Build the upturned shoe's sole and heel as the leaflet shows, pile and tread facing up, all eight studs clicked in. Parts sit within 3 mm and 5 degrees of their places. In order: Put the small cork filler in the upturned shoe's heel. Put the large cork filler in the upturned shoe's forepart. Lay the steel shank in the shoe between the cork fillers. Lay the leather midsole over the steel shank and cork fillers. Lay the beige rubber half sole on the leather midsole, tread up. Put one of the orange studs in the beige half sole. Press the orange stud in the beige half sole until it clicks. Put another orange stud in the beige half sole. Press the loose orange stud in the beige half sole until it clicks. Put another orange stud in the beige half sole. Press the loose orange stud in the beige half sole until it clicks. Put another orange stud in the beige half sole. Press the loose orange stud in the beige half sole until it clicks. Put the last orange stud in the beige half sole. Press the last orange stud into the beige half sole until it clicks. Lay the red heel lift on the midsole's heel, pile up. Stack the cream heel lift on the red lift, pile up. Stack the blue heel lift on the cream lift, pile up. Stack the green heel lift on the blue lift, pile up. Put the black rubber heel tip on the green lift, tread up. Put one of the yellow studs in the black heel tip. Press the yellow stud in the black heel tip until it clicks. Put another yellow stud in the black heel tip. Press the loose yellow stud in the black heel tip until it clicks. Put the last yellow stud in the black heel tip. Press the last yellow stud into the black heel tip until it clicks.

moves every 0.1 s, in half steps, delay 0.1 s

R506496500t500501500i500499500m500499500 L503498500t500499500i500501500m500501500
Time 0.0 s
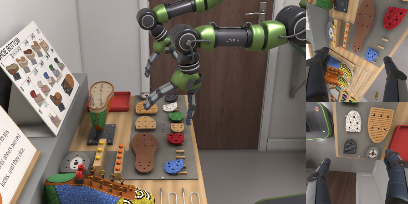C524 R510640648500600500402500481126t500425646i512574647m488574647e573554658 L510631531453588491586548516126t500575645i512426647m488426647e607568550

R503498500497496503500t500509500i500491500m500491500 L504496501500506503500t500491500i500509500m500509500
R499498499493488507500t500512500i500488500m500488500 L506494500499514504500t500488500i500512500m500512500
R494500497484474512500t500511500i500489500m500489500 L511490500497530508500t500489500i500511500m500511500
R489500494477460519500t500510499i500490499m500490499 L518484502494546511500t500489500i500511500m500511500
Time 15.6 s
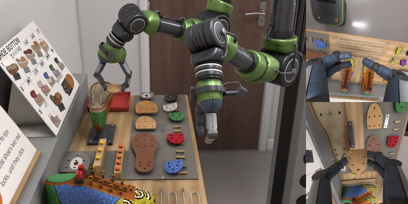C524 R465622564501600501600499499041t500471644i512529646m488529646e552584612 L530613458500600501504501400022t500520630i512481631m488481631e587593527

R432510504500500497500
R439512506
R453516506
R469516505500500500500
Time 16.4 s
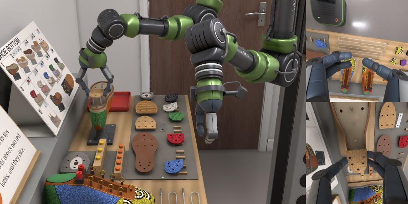C524 R451626564503600501600497500041t500471644i512529646m488529646e540578609 L530613458500600501504501400022t500520630i512481631m488481631e587593528

R501506501
R501510501
R501510501
hold
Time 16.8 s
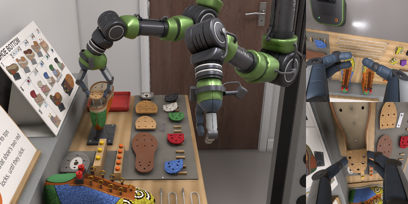C524 R451628564503600501600497499041t500471644i512529646m488529646e540578609 L530613458500600501504501400022t500520630i512481631m488481631e587593527

R503502503t500523491i500479493m500481494
Rt500511497i500489497m500481494
Ri500493499m500481495
Rt500505500i500494499m500481494
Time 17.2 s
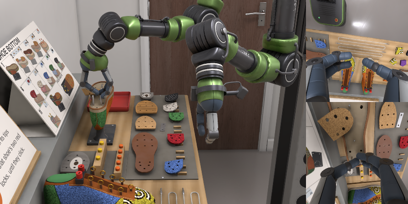C524 R452628564503600501600497500000t500498636i512506640m488518644e541578609 L530613458500600501504501400022t500520630i512481631m488481631e587593527

Rt500505500i500493499m500480494
Rt500506499i500492498m500480493
R500500503500500500500t500506498i500492497m500479493
Rt500507497i500490496m500478492
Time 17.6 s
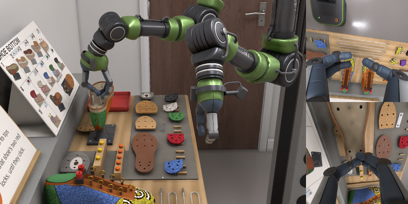C524 R452628564503600501600497500000t500501637i512505642m488517645e541578609 L530613458500600501504501400022t500520630i512481631m488481631e587593527

Rm500478492
Rt500506497i500489496
Ri500490496m500480493
Rt500507497i500489496
R493486504t500503499i500493497m500483494
R491472506t500492504i500502501m500493498
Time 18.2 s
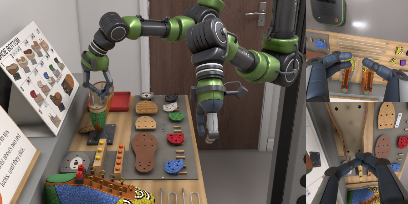C524 R453628564504600501600496500000t500502637i512504643m488513645e541578609 L530613458500600501504501400022t500520630i512481631m488481631e587593527

R480466514t500481507i500511503m500503500
R463470528t500480507i500513503m500504500
R451484542m500503500
R445500550
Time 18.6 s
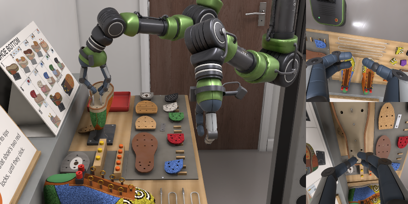C524 R450624565504600501600496500010t500488644i512512645m488517647e539578609 L529613458500600501504501400022t500520630i512481631m488481631e587593527

R443508553m500501500
R441514554
R444514549
R451512544
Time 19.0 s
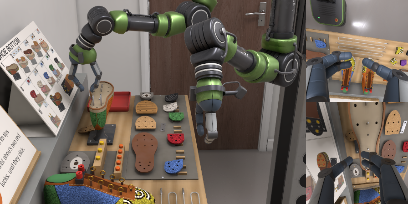C524 R440625573504600501600496500020t500481645i512517646m488518647e534575611 L530613458500600501504501400022t500520630i512481631m488481631e587593528

R466508531
R481504521
hold
hold
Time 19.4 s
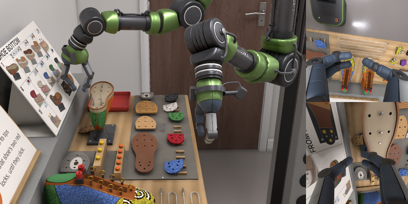C524 R434627579504600501600496500020t500481645i512517646m488518647e529572612 L529613458500600501504501400022t500520630i512481631m488481631e587593528

hold
hold
hold
R504494501493504504500t500498500i500502500m500501500
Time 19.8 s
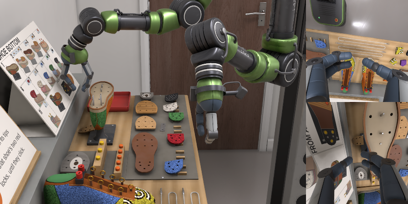C524 R433627579503600501600497500020t500481645i512517646m488518647e529572612 L530613458500600501504501400022t500520630i512481631m488481631e587593528

R508486503483508508500t500490500i500511500m500510500
R517476503466516514500t500482500i500518500m500518500
R524468505450522515500m500516500
R534460503436528514500
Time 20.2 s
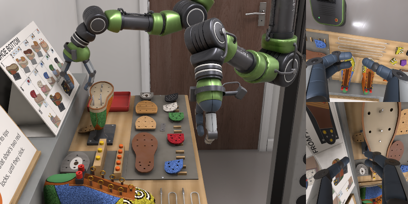C524 R434625579499600490600501495043t500469646i512529647m488529647e532575614 L529613458500600501504501400022t500520630i512481631m488481631e587593527

R541458502429532510500
R548458501425534506500i500502500
R552462499422534500500
R558468500422534494500
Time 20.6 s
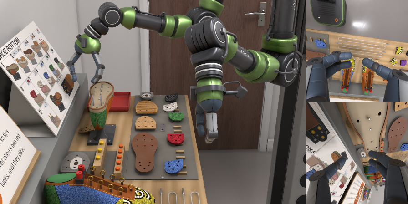C524 R440619578488589455597501477056t500463645i512535646m488536647e544583623 L530613458500600501504501400022t500520630i512481631m488481631e587593527

R561474500422532489500
R562480501422532483500
R564484500424530479500
R565490501424530473500
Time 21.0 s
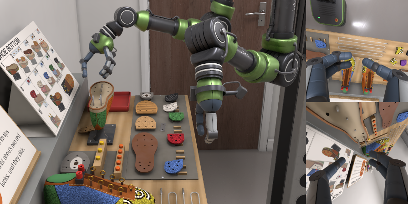C524 R449614577482564425591482463056t500463645i512536646m488536647e557589629 L530613458500600501504501400022t500520630i512481631m488481631e587593527

R565496501424530470500
R565502501427530468500
R562508501428530463500
R561512502430528462500
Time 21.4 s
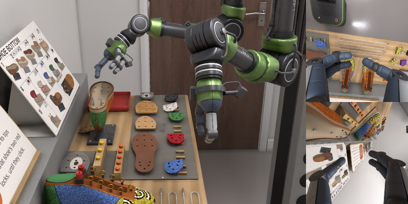C524 R459613576476532409579452462056t500463645i512536646m488536647e570592633 L530613458500600500504500400022t500520630i512481631m488481631e587593527

R559516504430528459500
R558520505433528456500
R555522505433528454500
R554526507434528452500
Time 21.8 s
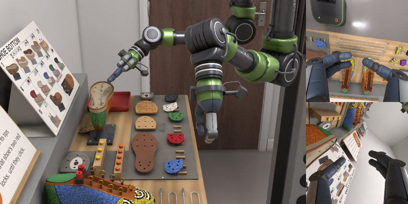C524 R468615577465504406559423475056t500463645i512536646m488536647e582593635 L530613458500600500504500400022t500520630i512481631m488481631e587593527

R549530508434528452500
R547534508436526451500
R544536511437526449500
R539538512439526448500
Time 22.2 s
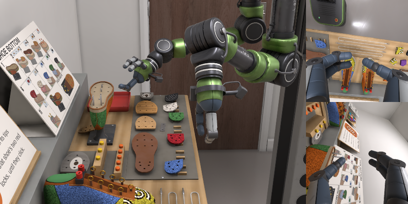C524 R475619578449483416533406499056t500463645i512536646m488536647e592593636 L530613458500600500504500400022t500520630i512481631m488481631e587593527

R537542512440528447500
R531546512440528447500
R527548513442528445500
R521552516442528445500
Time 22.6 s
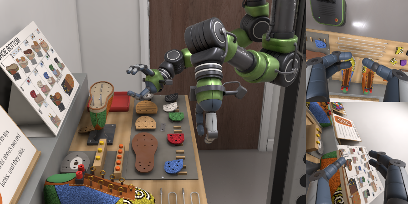C524 R480626580431475432506404528056t500463645i512536646m488536647e598592638 L530613458500600500504500400022t500520630i512481631m488481631e587593527

R515552516442528445500
R510556516444528445500
R504558516444528445500
R497560517444528445500
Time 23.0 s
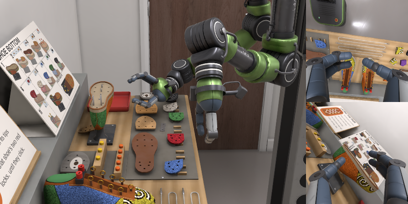C524 R482634583414481452486420558056t500463645i512536646m488536647e601591640 L530613458500600500504500400022t500520630i512481631m488481631e587593527

R488562517443530444500
R481562515443532444500
R474562514444532445500
R470560512449532450500
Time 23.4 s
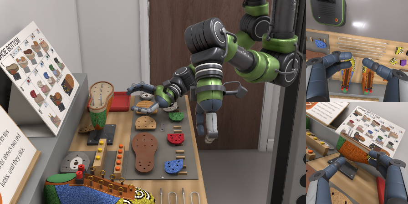C524 R479645586404497471477448582056t500463645i512536646m488536647e599592640 L530613458500600500504500400022t500520630i512481631m488481631e587593527

R469554511453530454500
R473544509462524464500
R480530505472518474500
R487518504
